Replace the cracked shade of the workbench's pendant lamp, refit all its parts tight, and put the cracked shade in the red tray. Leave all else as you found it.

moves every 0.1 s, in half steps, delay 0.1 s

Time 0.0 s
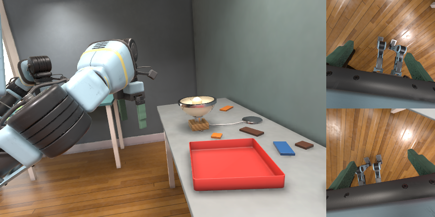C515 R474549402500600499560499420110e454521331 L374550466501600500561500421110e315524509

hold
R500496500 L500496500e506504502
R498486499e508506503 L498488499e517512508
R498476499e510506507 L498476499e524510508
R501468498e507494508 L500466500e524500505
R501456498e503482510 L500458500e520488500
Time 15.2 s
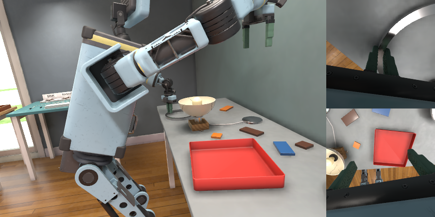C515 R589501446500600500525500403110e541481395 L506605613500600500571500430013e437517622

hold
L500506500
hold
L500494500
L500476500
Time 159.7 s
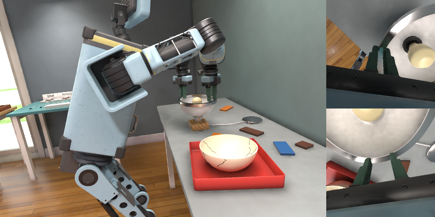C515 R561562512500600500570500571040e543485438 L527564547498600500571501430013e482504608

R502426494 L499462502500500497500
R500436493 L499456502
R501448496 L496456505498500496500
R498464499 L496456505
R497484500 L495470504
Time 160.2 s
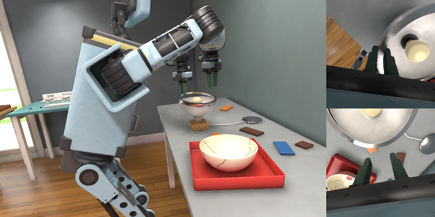C515 R562545510500600500570499571040e541477436 L527556547500600500571500430013e480500609

R502496501
hold
hold
R499520502 L502514497499500502500
R498540503 L504528495498500506500
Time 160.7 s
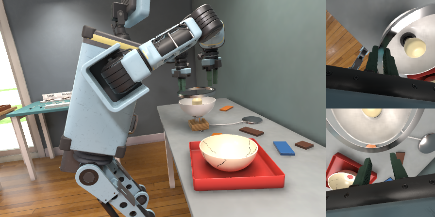C515 R562544510500600500571499571040e541478436 L527554547500600500571500430013e480500608

R499556504 L506532495498500509500
R500558503 L508526496498500506500e513506492
R499552504 L504516498
R498544503
R499532502 L498502499500500500500
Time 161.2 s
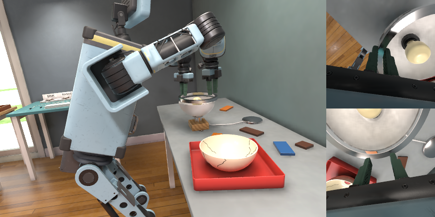C515 R561558511500600500570500571040e543485438 L528560546495600499571503430013e483502607

R500530500 L498508499500500503500
R502524501 L500508500502500504500
R500520500 L500506500503500502500
R496516502 L498504503
R495510504 L495506504
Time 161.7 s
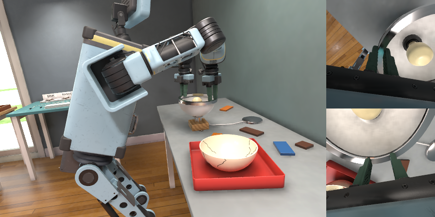C515 R561565511500600500571500571040e544488439 L528562546492600501571507430013e484502606

R495506506 L494510505497500498500
R494508508 L494514505496500499500
L494518505496500499500
R496510505 L496520505494500498500
R496512505 L496526505
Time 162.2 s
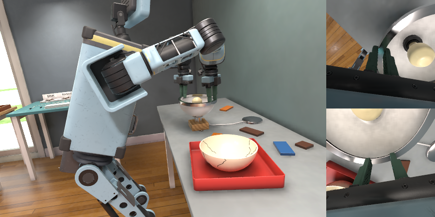C515 R561565512501600500570500571040e544488440 L528563546495600499571503430013e482504608

R498514503 L498528503498500499500
hold
hold
R498498503 L498518503
R499480502e495480496 L499506502
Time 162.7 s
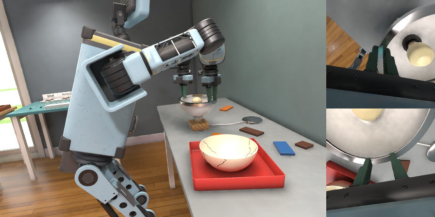C515 R561565512500600500570500571040e544488440 L528563546495600497571501430013e482504608

R500450500 L499496502500500497500
R504428495 L499484502
R503424492 L499470502501500496500
R502432494 L498460503502500494500
R500448497 L494458505503500492500e488474503
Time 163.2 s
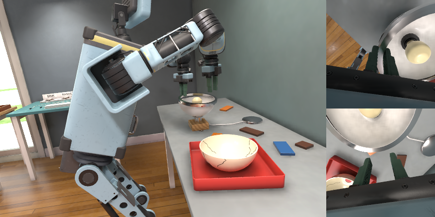C515 R562550511500600501571499571040e542481437 L528560546496600498571501430013e482503608

R498466499 L492458507503500492500e489474502
R498482499 L496476505e489484504
hold
hold
hold
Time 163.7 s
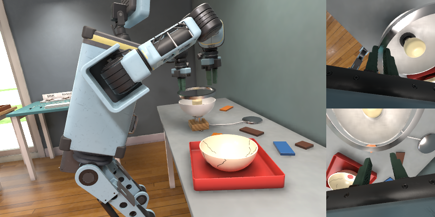C515 R562544510500600500571500571040e540477436 L527554547500600500571500430013e480498609

hold
hold
R500520503 L501512498496500502500
R500540503 L502524497495500504500
R499556504 L504530495495500504500
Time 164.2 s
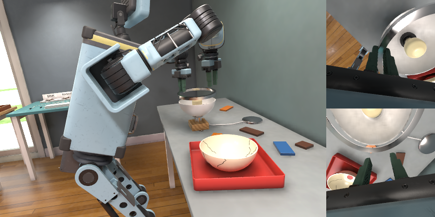C515 R561548511500600500570500571040e541479437 L527556547499600498571500430013e480500609

R501556506 L504524495495500504500
R499552504 L501514498
R498542503 L500506500499500502500
R499534502 L498504499502500501500
R500530500 L498504499
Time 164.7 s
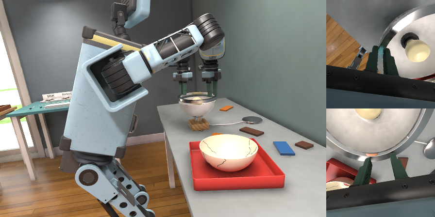C515 R561560512500600500570500571040e543484438 L528560546496600496571500430013e481502609

R501526498 L500504500503500502500
R500520500 L500504500504500505500
R498512503 L498504503
R495508506 L495504506
L494506505
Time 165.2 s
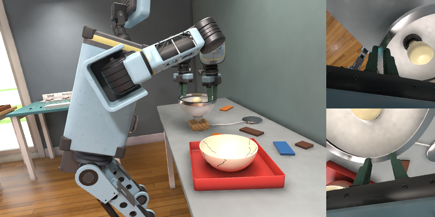C515 R561565512501600500571499571040e544487439 L527561547494600499571504430013e482502608

R495506504 L491506506498500499500
R495506504
hold
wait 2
R495506504
R494504505 L492504507499500502500
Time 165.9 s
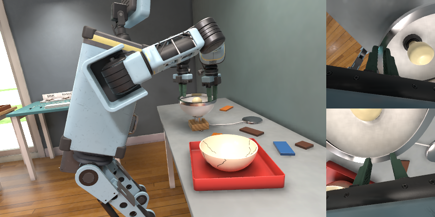C515 R561565512500600500570499571040e543487440 L527562547495600498571502430013e481503608

L492508507498500499500
R494506505 L492512507497500498500
L494514508497502498500
R495510504 L495516506
L495518504497500500500
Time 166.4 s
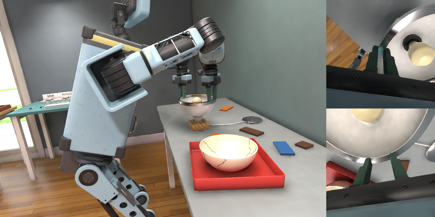C515 R561564512501600501571499571040e543487440 L527564547498600495571498430013e479504610

R496512502 L496518502496500499500
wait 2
L498510503
hold
R498514503
R499518502 L499516502
R499522502 L500522500498500499500
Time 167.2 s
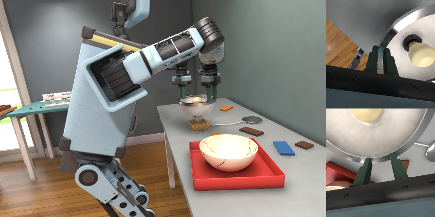C515 R561564512501600500571499571040e543487440 L527565547499600494571496430013e478505610

R500526500 L500526500
R500528500 L500526500
L500522500
R497518500
hold
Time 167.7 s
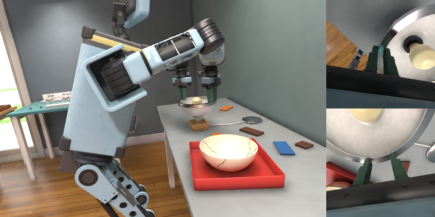C515 R561566512500600500570500571040e544488440 L527567547499600493571496430013e478506610

hold
R499518502 L500518500
R499520502 L500520500
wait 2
R499512502 L500512500
R500504500 L497504500502502501511
L497502500
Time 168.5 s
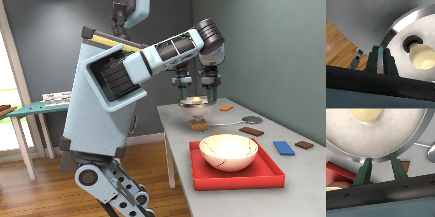C515 R561566512500600500570500571040e544488440 L527567547499600494571496430020e479507610

R502502501
hold
R500500500 L502498501
R500484500 L502484501
R500464500500500500520 L500464500500500500536
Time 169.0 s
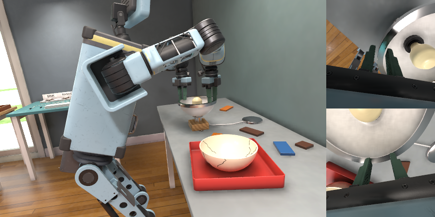C515 R561566512500600500570500571040e544488440 L527566547499600494571497430024e479506610

R504440495 L495440504e490470503
R511426488 L490426510e480460507
R518422483 L482424517
R521430478 L479430522
R518452479 L480450520
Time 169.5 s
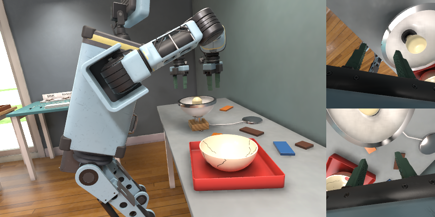C515 R564548510501600500570499571060e542480437 L524548550499600494571496430060e475498611

R515464486 L488464513
R508482493 L495482506
hold
hold
L500502500
hold
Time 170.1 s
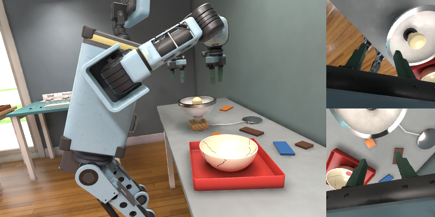C515 R566541507500600500570500571060e541477434 L521542552499600494571496429060e471496613

hold
L500502500
R500504500
L500502500
hold
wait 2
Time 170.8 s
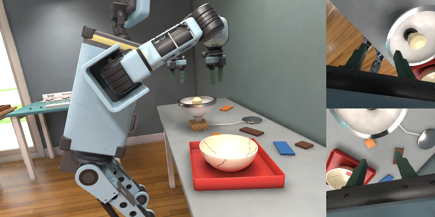C515 R566541507500600500570500571060e541477434 L521542552499600494571496429060e471496613

R500500500
hold
hold
hold
hold
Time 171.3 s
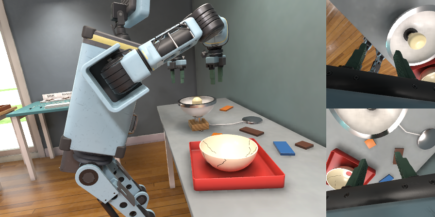C515 R566541507500600500570500571060e541477434 L521542552499600494571496429060e471496613

done
